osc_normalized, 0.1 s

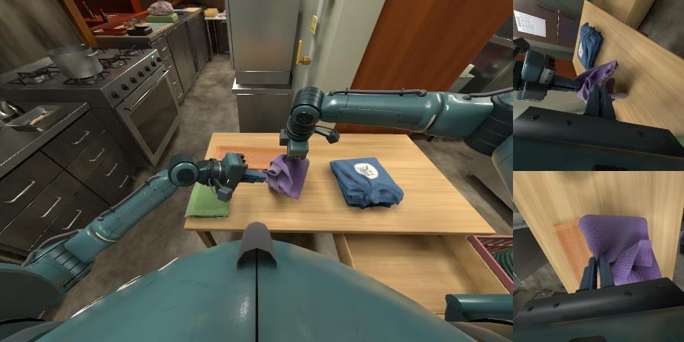R 510 -109 970, 29 0 -96, -96 4 -29, 7. L 420 -11 967, 27 -84 -46, -14 44 -89, 3. Base. Head 0 49. Camera 108 0 1352, 66 0 -75, 0 -100 0

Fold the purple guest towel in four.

[-0.044, 0.000, -0.035, 0.000, -0.006, 0.001, 0.93, -0.041, 0.000, -0.035, 0.000, 0.000, 0.000, 1.00, 0.000, 0.000, 0.000, 0.000, 0.000]
